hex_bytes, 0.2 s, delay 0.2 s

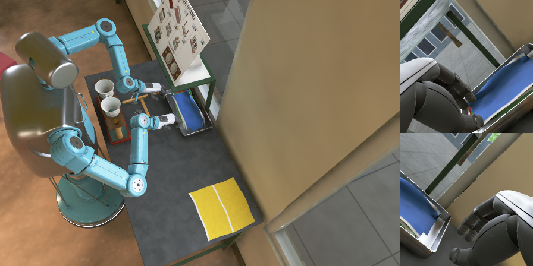R 2 1341 807, 30 95 13, 87 -33 37, 22, tips 15 29 124, 21 66 125, 4 66 125. L -72 1343 983, 30 94 13, -87 33 -37, 20, tips 15 -29 125, 21 -64 125, 4 -65 125. Base. Camera 1500, 9 86 50, 99 -10 0

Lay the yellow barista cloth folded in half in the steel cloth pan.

800800800800800800C55800800800800800800800800800800800800800800800CA0800800800800800800800800800800555804
